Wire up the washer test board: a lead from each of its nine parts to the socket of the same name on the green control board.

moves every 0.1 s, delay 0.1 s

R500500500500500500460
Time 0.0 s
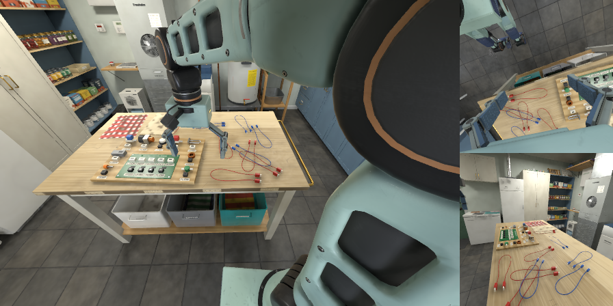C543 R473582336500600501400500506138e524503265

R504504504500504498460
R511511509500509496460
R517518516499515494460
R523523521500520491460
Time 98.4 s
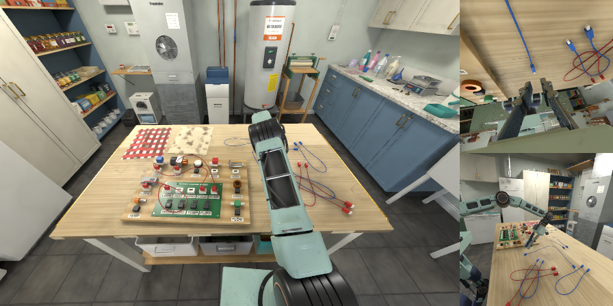C543 R549648377518574435597499526024e524568339

hold
R500500500
R500505500
R500515499501501500500
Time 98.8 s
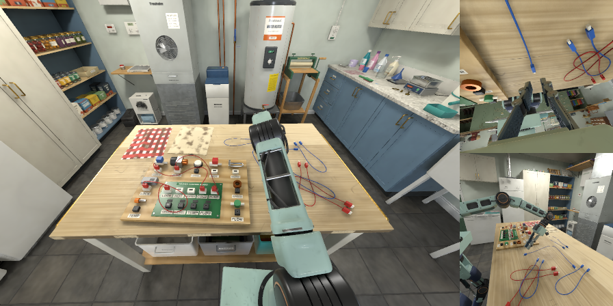C543 R549648377517574435597500526024e525568340

R500524498502502500500
R500525497502502501500
R500521497
R501515498501500500500
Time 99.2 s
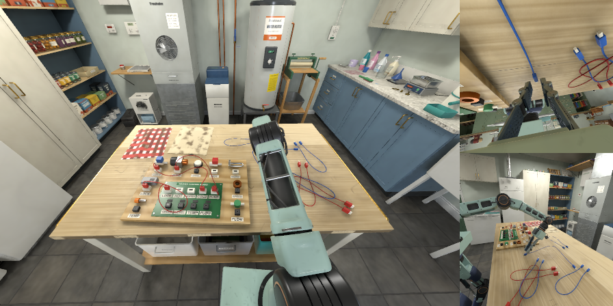C543 R549658376515576436597500524024e525571341

R501509499
hold
R500501500
R500500500500500500476
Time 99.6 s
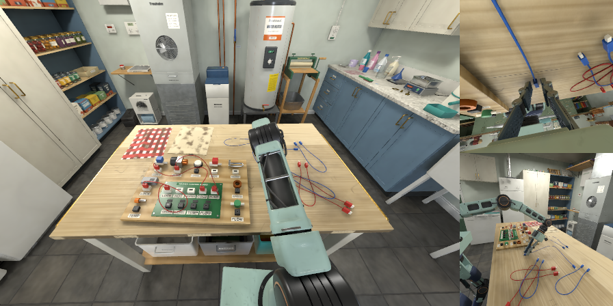C543 R549661375516576437597500524024e525572341

hold
hold
hold
hold
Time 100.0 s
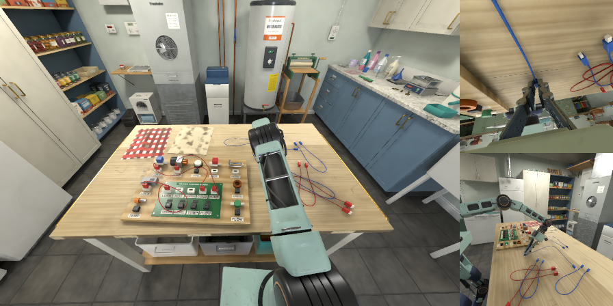C543 R549661375516576437597500524009e525572341

hold
hold
hold
R500485500
R498470500501500501500
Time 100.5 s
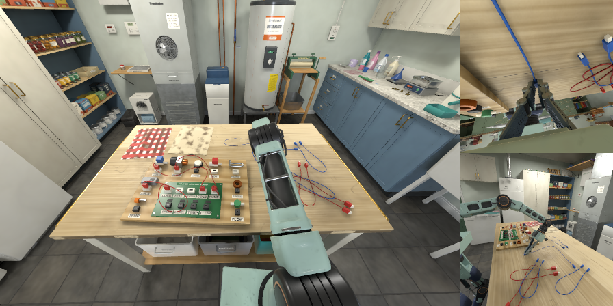C543 R549661375516576437597500524009e525572341

R491460497503497507500
R483458492504494513500e502451483
R476459490505492517500
R472463488507491520500
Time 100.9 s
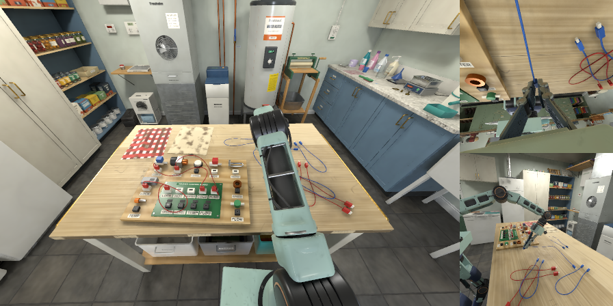C543 R545646374511580441596508528009e524556336

R469467487508491521500
R467471486509490521500
R466480485509490520500
R462486484510490520500
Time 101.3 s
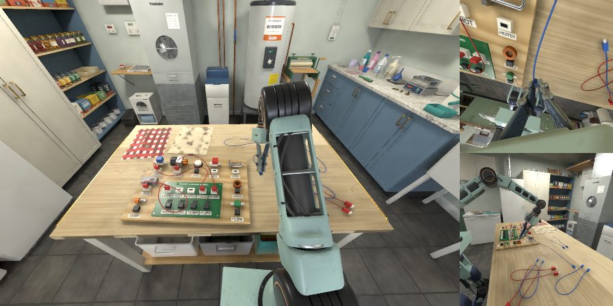C543 R532631368493587451584531545009e526535323

R459492483511490519500
R458496483512490518500
R458499483512489518500
R457500482513489518500
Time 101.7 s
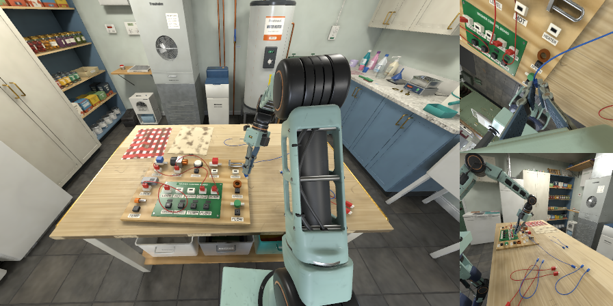C543 R515628360475590464565543563009e528522310

R458500482514490517500
R457499481515490517500
R457500481515490516500
R458500482515490516500
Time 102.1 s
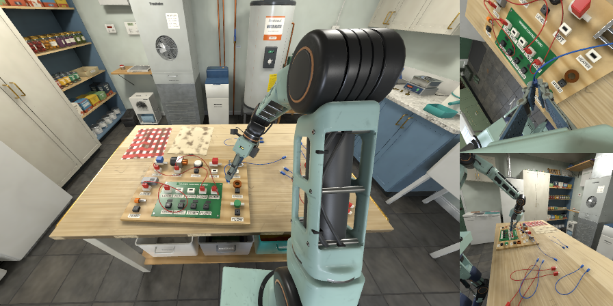C543 R495628352457587477541541581009e530514299

R457500482517490516500
R457500482518490515500
R457501482518491514500
R457502483518492514500
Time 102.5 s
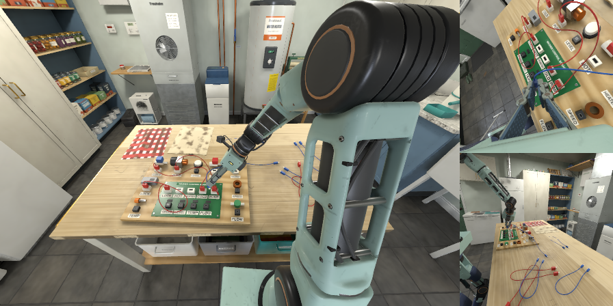C543 R477628344440579490519526595009e531510291

R461509484517492513500
R468517486516493511500
R482526493510496507500
R495528498
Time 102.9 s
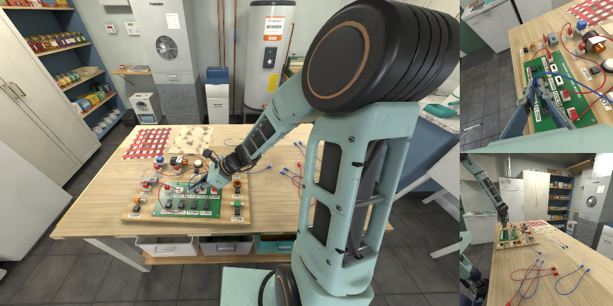C543 R460632337427568502505503600009e532511293

R499522500
R500512500
R500505500
hold
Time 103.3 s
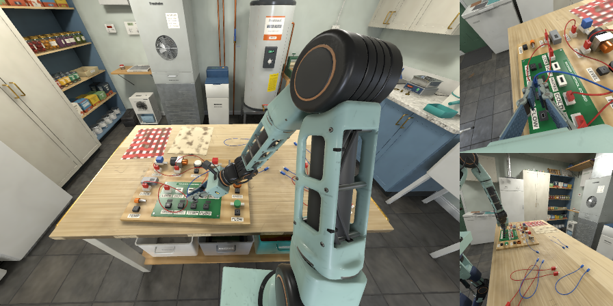C543 R459641336425566503504500600009e533516302

hold
hold
R502503499501500501500
R505506498
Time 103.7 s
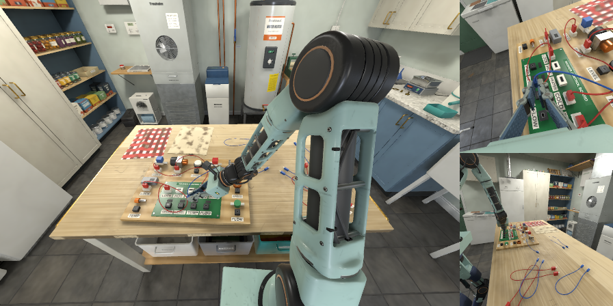C543 R459642336425567503504500600009e533517303

R506508497501500502500
R506508497501500502500
R504509498
R502508499
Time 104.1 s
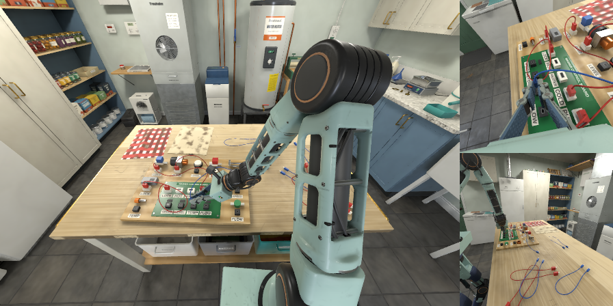C543 R461645335424564504504498600009e535519306

R501508499501499500500
R501507500
R500506500500500500500
R500505500
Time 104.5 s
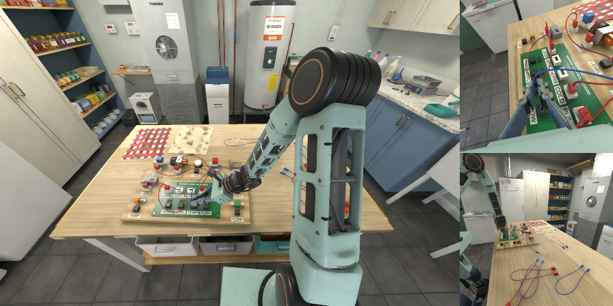C543 R462649335423564504503498600009e536521309

R500505500
R500508500
R499509501
R500511501
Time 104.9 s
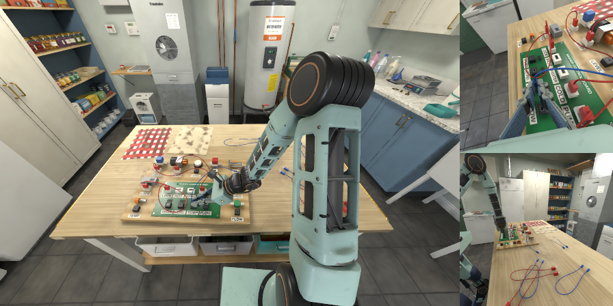C543 R461650335423564504503498600009e536523311

R500512501
R500512501
R500513501
R500512501
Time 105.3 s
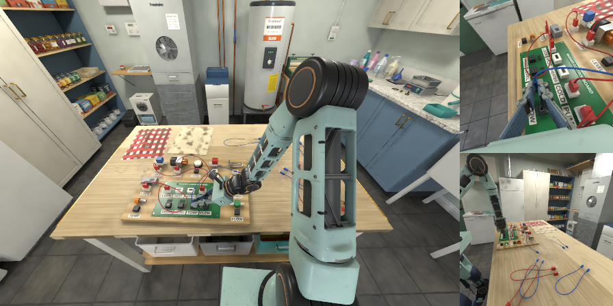C543 R461652336422562504503497600009e536525314

R500507501
R500503500
R500502500
hold
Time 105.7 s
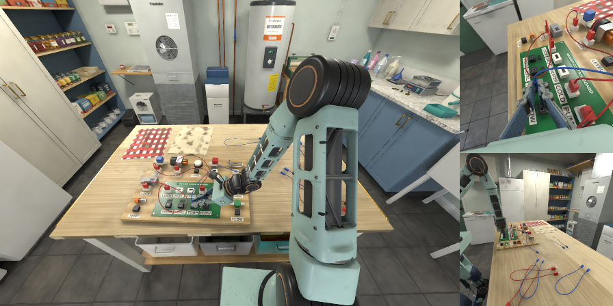C543 R462651335423563504503498600009e537524313

hold
R500500500500500500500
hold
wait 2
R500500500500500500512
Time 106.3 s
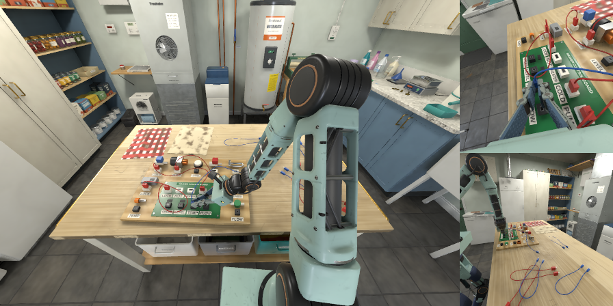C543 R462651335423563504503498600009e536524313

hold
hold
hold
R504497500500500499500
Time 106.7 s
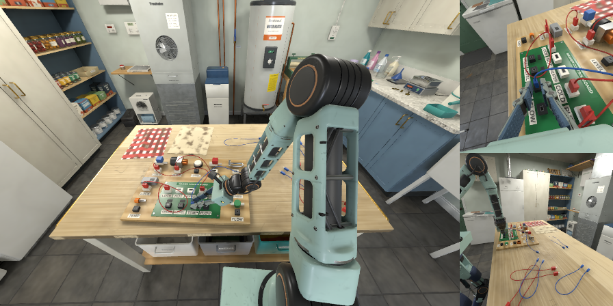C543 R462651335423563504503498600021e536524313

R514488500
R522475500500500499500
R522460500500500498500
R519452503500500494500
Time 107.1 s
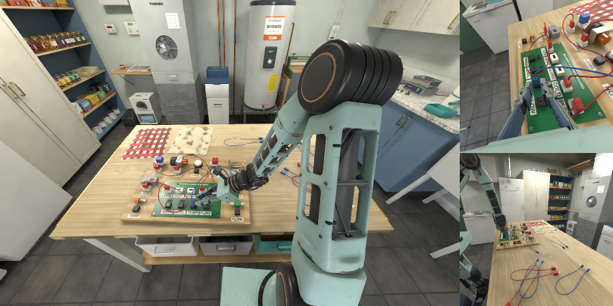C543 R468643335424565504504498600021e538519306

R519459512499499485500
R523471522499499478503
R528482530499499475500
R531489533499499475500
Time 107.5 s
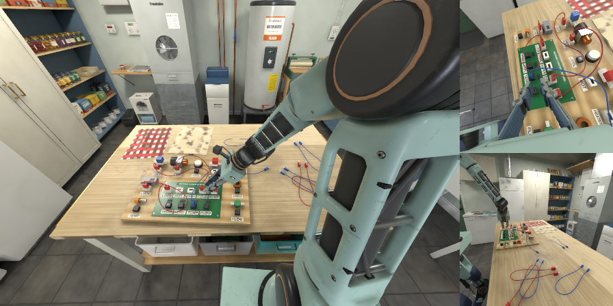C543 R478627341442581503502497600024e533507282

R532492535500500475500
R532492535500500474500
R531493534500499474500
R532494534500499474500
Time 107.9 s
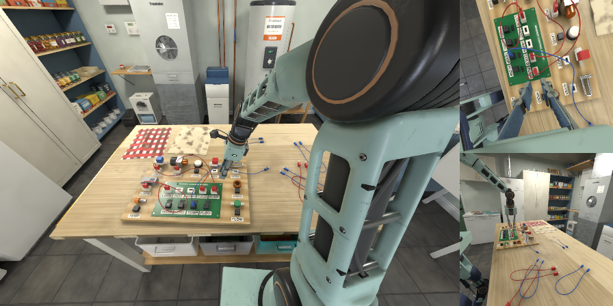C543 R492623355476597502501498600024e529507283

R533494535500500473500
R532495534500500473500
R531496533500499474500
R530496532499499475500
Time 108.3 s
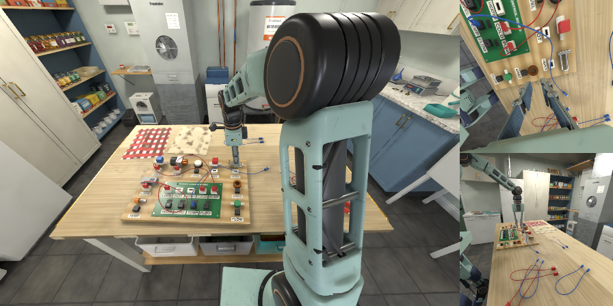C543 R506620370514599501500499600024e521512293

R528496529499499478500
R523498524500499481500
R517499518500499485500
R511499511500499490500
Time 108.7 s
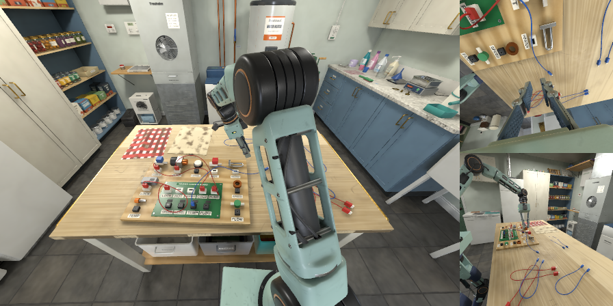C543 R518618382543590501499500600024e512520304

R505500506
hold
hold
hold
hold
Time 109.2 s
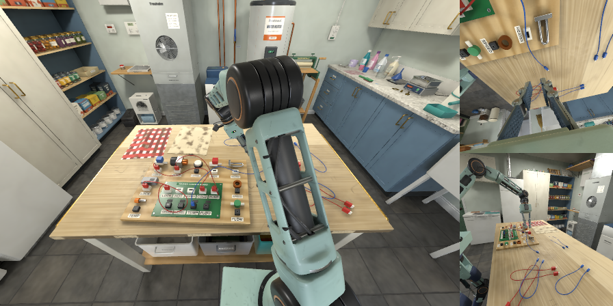C543 R520618384549587501498500600024e509523307

R509507503501494498500
R518515506502488497500
R526522509502483496500
R531526512503479494500
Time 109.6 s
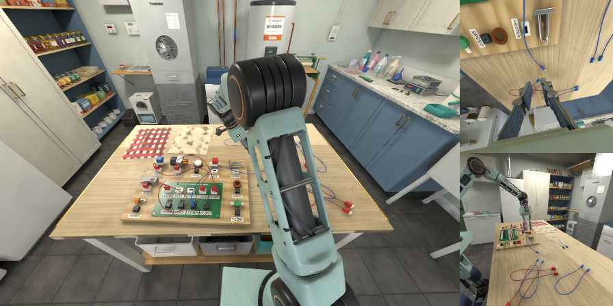C543 R525622386551585508486498599024e510522306

R534529513504477491500
R533530512503478490500
R528535510502481491500e495510510
R522537509502486493500
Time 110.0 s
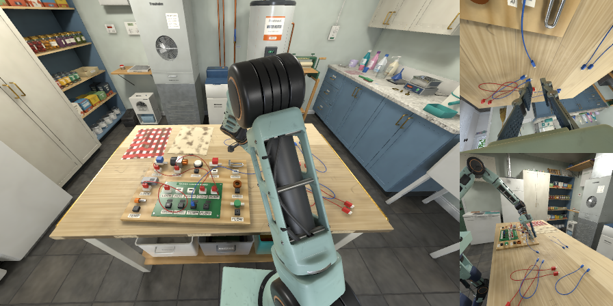C543 R539635391556578529455499590024e510523306

R514533506501492496500
R505525503
R501513501
hold
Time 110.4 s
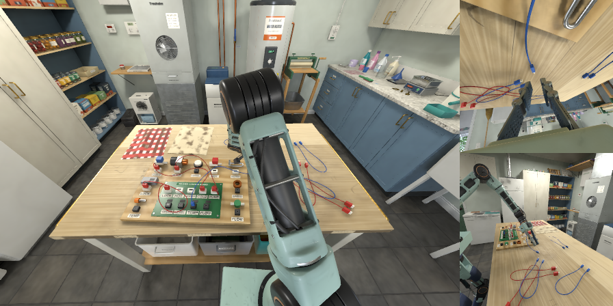C543 R544648394557574535447500585024e506529312

hold
R502509500
R504518500
R504523501
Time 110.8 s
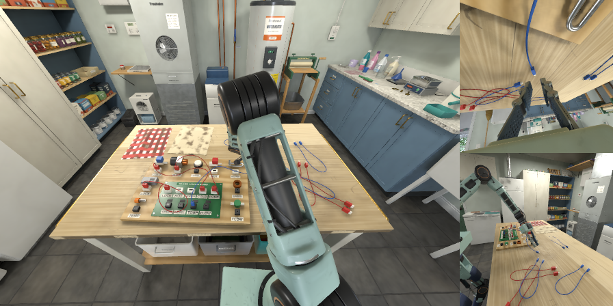C543 R545651394557574535447500585024e505531313

R503522501
R504520501
R503515501
R502511500
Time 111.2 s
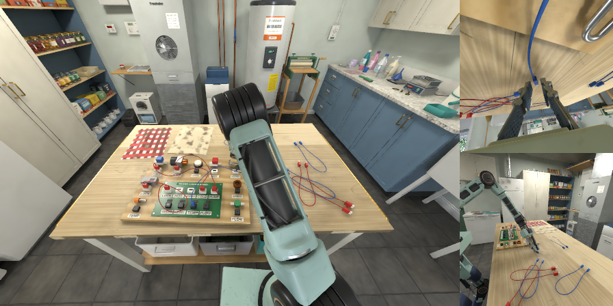C543 R546660394557574535447500585024e502537318

R501507500
R500503501
hold
R500503500500500500476
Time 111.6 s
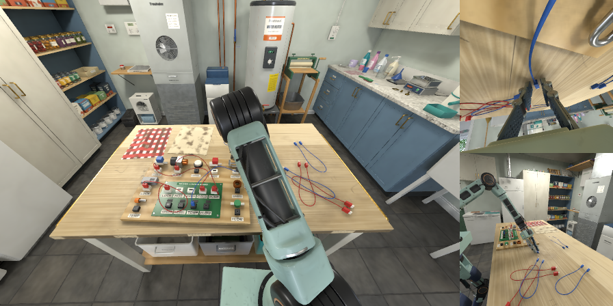C543 R547662395557574536447500585024e501539319

hold
hold
hold
hold
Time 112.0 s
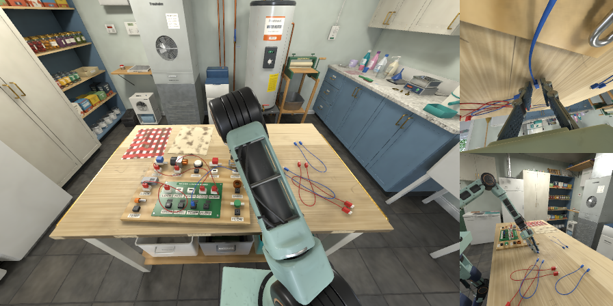C543 R547662395557574536447500585024e501539319

hold
hold
hold
hold
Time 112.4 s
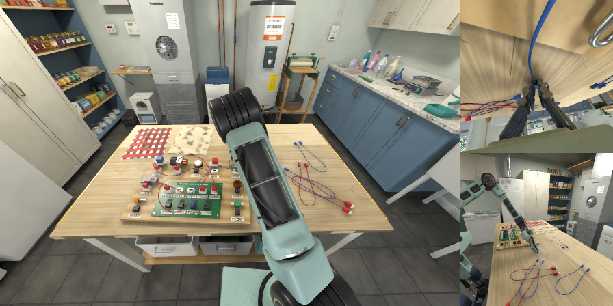C543 R547662395557574536447500585009e500540319

hold
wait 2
R499487499
R496471498499500502500
R484460493499501505500
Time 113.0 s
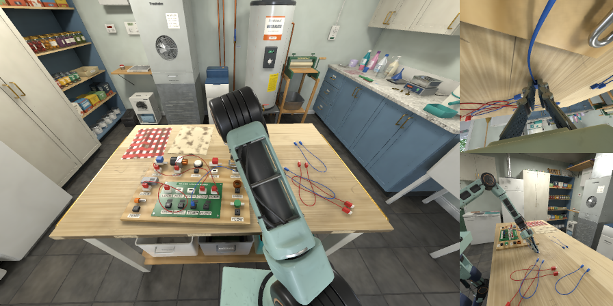C543 R546660394557574536447500585009e501538318

R472457487499502508500
R461458482499502510500
R456462480499503512500
R452462479499503513500
